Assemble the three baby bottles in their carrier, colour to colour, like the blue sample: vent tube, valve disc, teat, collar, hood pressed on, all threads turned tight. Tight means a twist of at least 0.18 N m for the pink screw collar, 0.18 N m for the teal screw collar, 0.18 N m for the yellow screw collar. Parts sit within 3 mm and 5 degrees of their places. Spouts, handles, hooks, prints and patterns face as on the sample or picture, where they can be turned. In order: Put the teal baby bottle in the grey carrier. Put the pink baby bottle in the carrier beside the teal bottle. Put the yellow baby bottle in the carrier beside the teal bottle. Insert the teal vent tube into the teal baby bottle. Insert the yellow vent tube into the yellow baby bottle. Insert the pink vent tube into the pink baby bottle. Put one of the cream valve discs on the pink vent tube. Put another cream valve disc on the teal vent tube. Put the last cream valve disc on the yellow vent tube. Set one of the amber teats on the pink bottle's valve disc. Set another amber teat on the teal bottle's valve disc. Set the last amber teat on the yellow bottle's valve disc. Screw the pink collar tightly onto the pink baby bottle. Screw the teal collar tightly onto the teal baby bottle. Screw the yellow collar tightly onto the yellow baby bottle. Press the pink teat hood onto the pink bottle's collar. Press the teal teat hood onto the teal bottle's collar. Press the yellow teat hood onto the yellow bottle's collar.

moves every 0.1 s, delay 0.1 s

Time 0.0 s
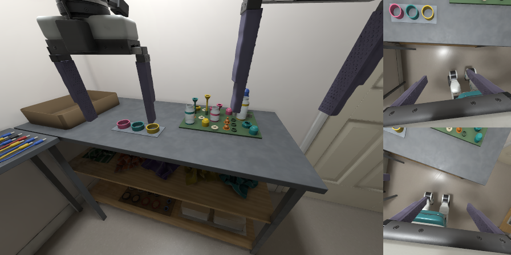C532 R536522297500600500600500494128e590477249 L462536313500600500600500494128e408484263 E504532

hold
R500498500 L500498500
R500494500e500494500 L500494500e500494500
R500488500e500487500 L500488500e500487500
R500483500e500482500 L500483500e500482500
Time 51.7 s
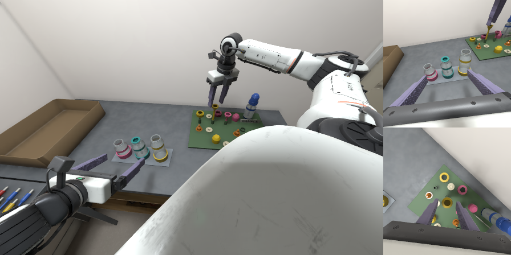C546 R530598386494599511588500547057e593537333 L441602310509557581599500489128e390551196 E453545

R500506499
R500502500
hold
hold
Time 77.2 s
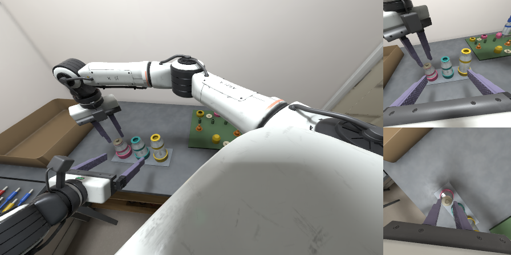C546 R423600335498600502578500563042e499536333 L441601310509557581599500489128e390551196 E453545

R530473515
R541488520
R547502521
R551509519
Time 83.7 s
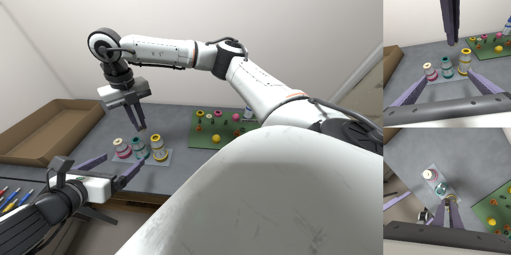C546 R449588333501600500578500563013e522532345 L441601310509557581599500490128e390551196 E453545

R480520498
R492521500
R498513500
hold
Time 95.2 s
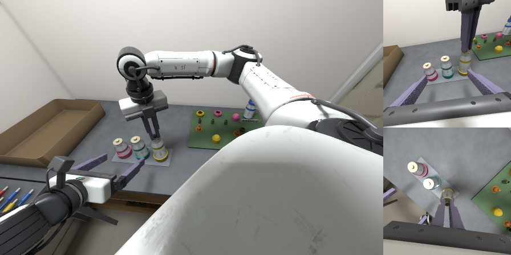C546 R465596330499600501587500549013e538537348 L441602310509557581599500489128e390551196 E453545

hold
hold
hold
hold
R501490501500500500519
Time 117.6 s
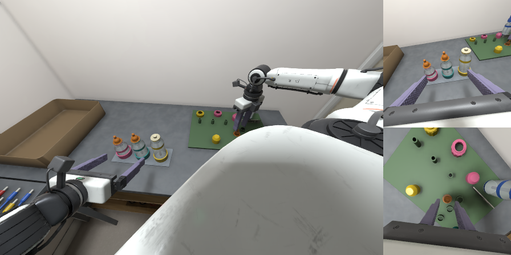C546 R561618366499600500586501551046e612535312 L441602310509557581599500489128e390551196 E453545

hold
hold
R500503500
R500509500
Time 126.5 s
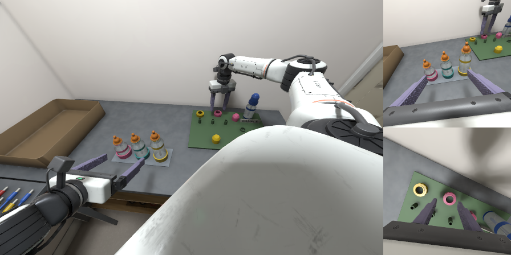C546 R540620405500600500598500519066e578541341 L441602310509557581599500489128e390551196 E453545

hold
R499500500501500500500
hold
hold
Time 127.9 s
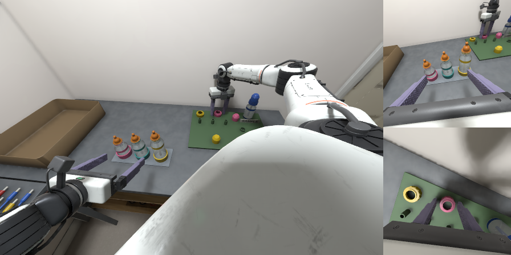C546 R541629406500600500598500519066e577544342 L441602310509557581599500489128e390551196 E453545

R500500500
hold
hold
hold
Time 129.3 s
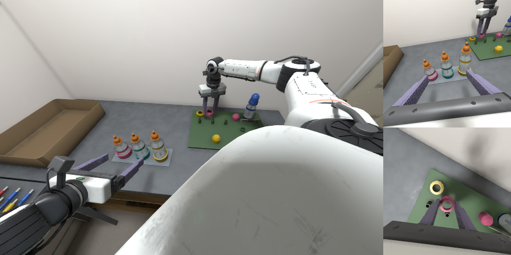C546 R521619394500600501596500527048e575540343 L441601310509557581599500489116e390551196 E453545

R454489473499494500500 L500500500500500500496
R455488474500495501500
R455487474500495501500 L500500500500500500496
R455488474499494500500
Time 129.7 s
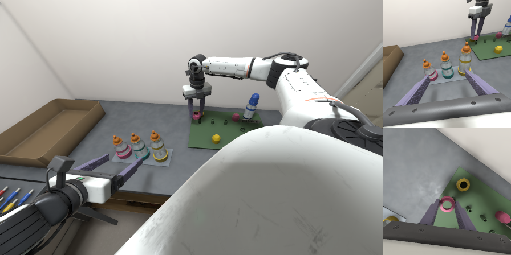C546 R502614383499600501594500535048e566540346 L441601310509557581599500490108e390551196 E453545

R455488474499494500500 L500500500500500500496
R455488473500494500500
R455488473500494500500 L500500500500500500496
R455488474500494501500
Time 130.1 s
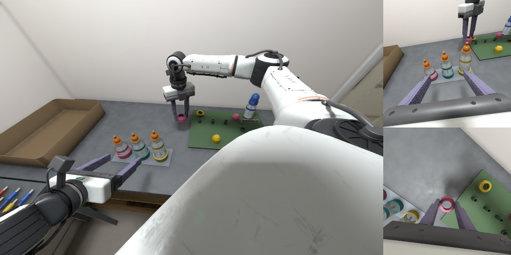C546 R482608371500600501590500543048e552539348 L441601310509557581599500490100e390551196 E453545

R455488474500495501500e463493501 L500500500500500500496e500500500
R456488474500495500500 L499500501
R455487474500494500500 L493504505500500500496
R455488474499494501500 L485509510
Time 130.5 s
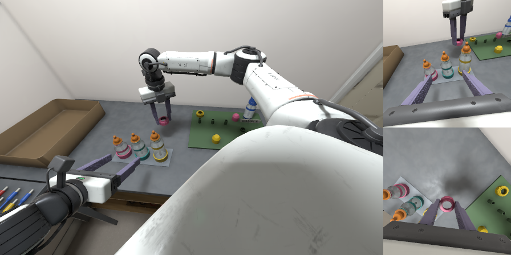C546 R465604360500600501587500550048e539537348 L441601310508557581599500490096e390551196 E453545

R455488474500494501500 L476514518500500500496
R455488474500495500500 L468519524
R455488474500495500500 L465521527500500500496
R455489474500494501500 L467521527
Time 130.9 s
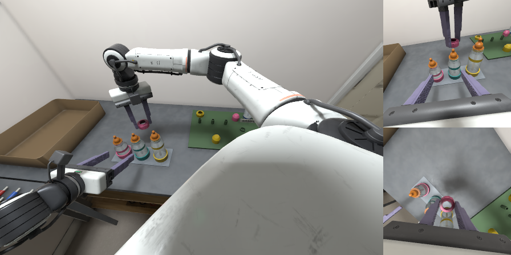C546 R443598347500600500582500558048e515534342 L429609318509558581599500490084e390551200 E453545

R456492474500494501500 L479517524500500500496
R459496476500495501500 L490513518
R469503482500496501500 L497507509500500500496
R481508490
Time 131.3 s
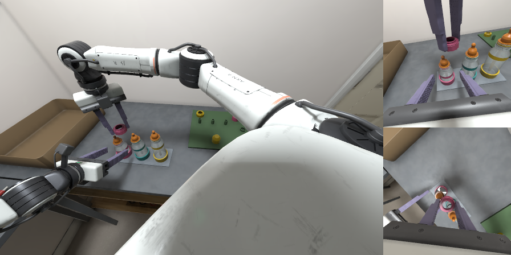C546 R426595337500600499577501564048e501533334 L421615327509558581599500489080e392551205 E453545

R492507496 L500500500500499501496
R498503499501499500500
L500500500500500500500
R501500500500500500500
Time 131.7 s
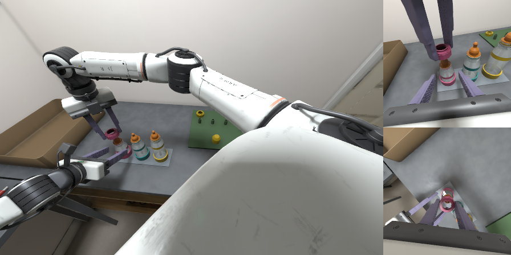C546 R421597334499600500576501565048e497534331 L421616328508558581599500490072e392552206 E453545

hold
hold
hold
R500510501 L501504505
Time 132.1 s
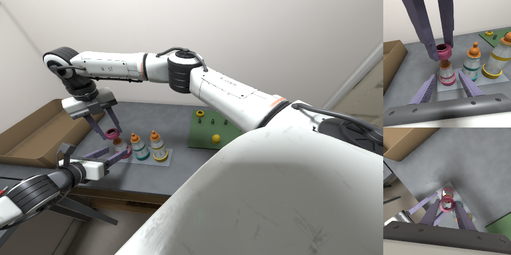C546 R421597334499600500576501565048e497534331 L421616328509558581599500490072e392552206 E453545

R500520501 L501507511
R500524501501500500500 L502511516
R500522500 L501512518
R500517500 L501510515
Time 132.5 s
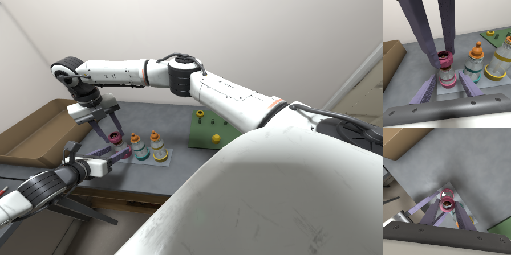C546 R421604335500600500576500565048e497537331 L421618332509558581599500489072e394553210 E453545

R500512500 L500507510
R500507500 L501504505
hold
hold
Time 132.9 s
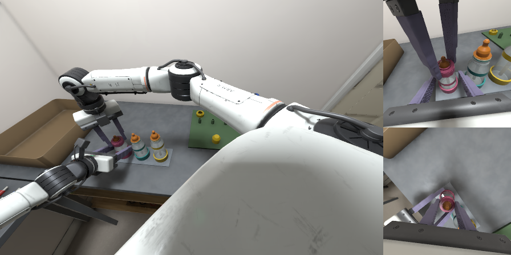C546 R421610335499600501576500565048e497540331 L422622337509558581599500489072e397555215 E453545

L499500500
L499500500501500500475
hold
hold
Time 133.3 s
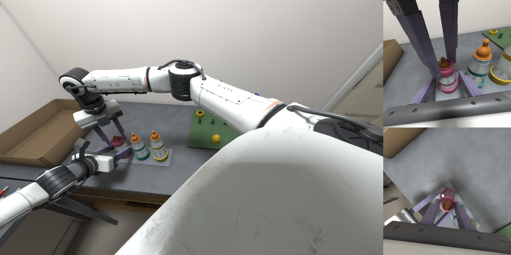C546 R421610335499600501576500565048e497540331 L422622337509557582599500489072e397556215 E453545

hold
hold
hold
hold
L500500500500500500493
L500500500500500500504
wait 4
R500501500500522500500
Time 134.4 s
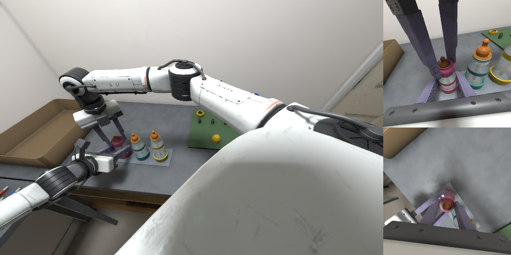C546 R421610335499600501576500565048e497540331 L422622337509557582599500489053e397556215 E453545

R500501500499544500500
R500501500499553500500
R500501500500553500500
R500501500500553501500
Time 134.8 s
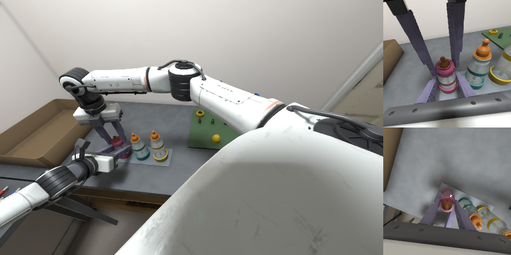C546 R421610335499600501600501509048e497540331 L422622337509557582599500489053e397555215 E453545

R500501500499553501500
R500501500499553501500
R499501500500553501500
R499501500500554501500
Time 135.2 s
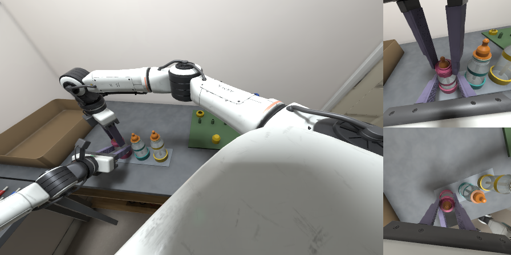C546 R422610335499600501576501435048e497541331 L422622337508557582599501489053e397556215 E453545

R499501500499554501500
R499501500500553501500
R500501500500553501500
R499501500500553501500
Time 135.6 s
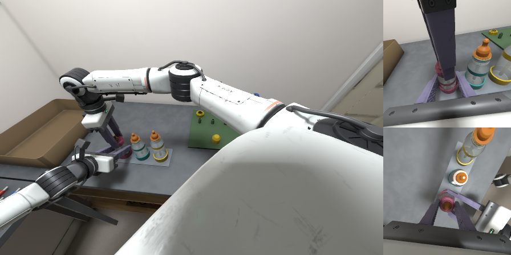C546 R422610335499600500506500400048e497541331 L422622337509557582599500489053e397556215 E453545

R499501501500553500500e500498499
R499501500499553500500
R500501500500553500500
R500501500500553501500
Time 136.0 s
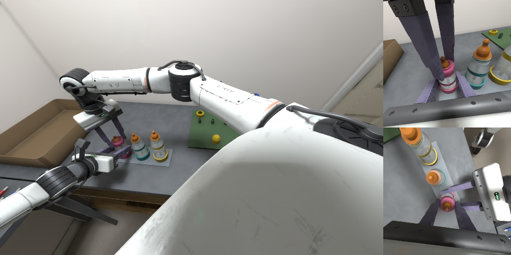C546 R421610335499600501425500433048e497541331 L422622337509557582599500489053e397555215 E453545

R500501500500553501500
R500501501499554500500
R499501501499554500500
R500501500500553501500
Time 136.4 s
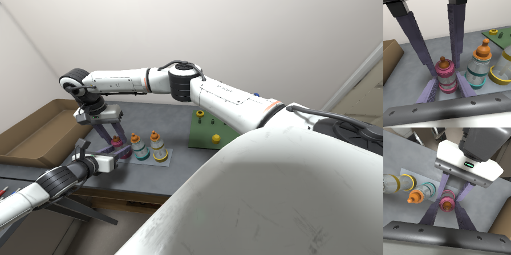C546 R422610335500600500400500508048e497541331 L422622337508557582599500489053e397555215 E453545

R500501500500553501500
R500501501499553501500
R500501501499553501500
R500501501500553501500
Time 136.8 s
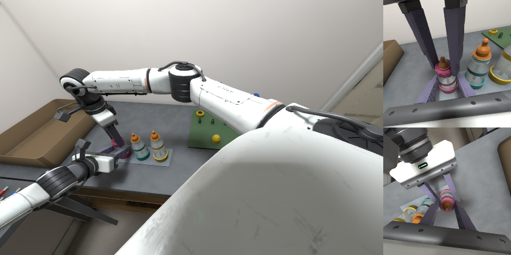C546 R422610335499600500436500577048e497541331 L422622337508557582599501489053e397556215 E453545

R500501501500550500500
R500501501500531500500
R500501500501511500500
hold
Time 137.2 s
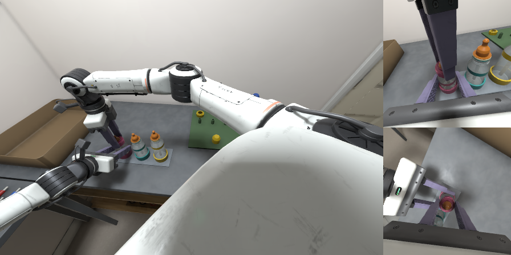C546 R421610335499600500478500598048e497542331 L422622337508557582599501489053e397556215 E453545

hold
R500501501500500500512
hold
hold
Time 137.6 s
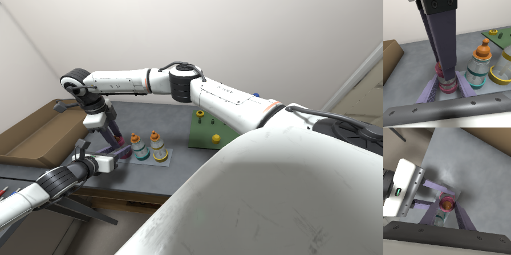C546 R421610335499600500479500598051e497542331 L422622337508557582599501489053e397556215 E453545

hold
hold
hold
R500499500500477500500
R500499500501454500500
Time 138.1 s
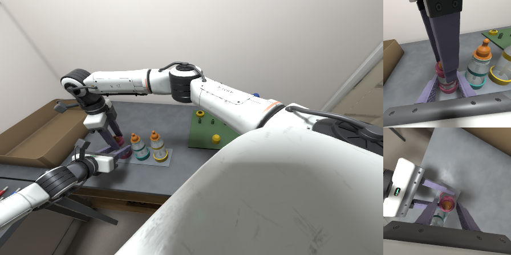C546 R421611335499600500474500597060e497542331 L422622337509557582599500489053e397556215 E453545

R500500500501447500500
R500500499500446500500
R500500500500446500500
R499500500501446500500
